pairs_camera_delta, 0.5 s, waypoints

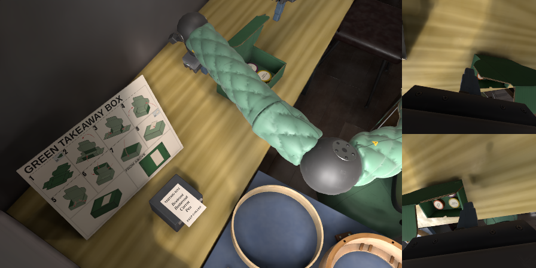R 285 -439 1210, -14 67 73, 62 -51 59, 0. L 13 -213 1068, 16 35 92, 62 -77 18, 0. Camera 976, 0 -54 -84

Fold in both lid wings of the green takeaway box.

R: position x=-28 y=-25 z=+18 rotation rx=-1.3 ry=-1.2 rz=+0.8 grip=+1 | L: position x=+0 y=+0 z=+0
